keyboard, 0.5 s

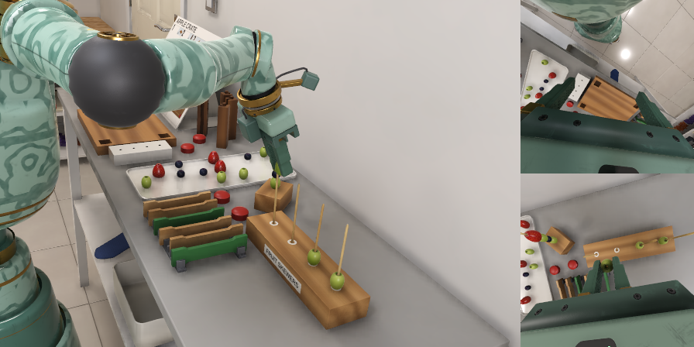R 66 356 781, 34 92 18, 47 0 -88, 20. L -457 266 1142, 0 100 0, -74 0 67, 110. Base. Camera 548, 4 43 90, 100 -8 0

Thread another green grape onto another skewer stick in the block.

R> d15 r2 s26 x1
